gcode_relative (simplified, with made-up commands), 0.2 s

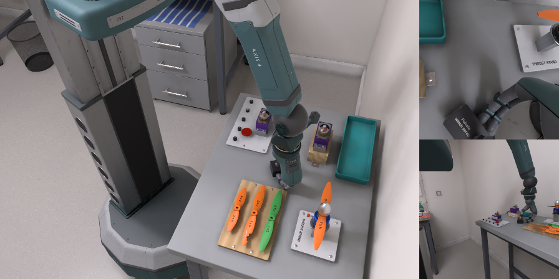R 549 103 26, -54 28 -80, 70 -38 -61, 16, tips 15 30 124, 24 62 125, 6 60 124. Base. Camera 869 -433 844, -49 45 -75, 72 69 -6

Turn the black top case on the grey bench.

G91 G1 X4.4 Y2.4 Z0.0 A0.0 B0.0 C13.3 S1.0
M100 (middle) 0.0 -1.1 0.0
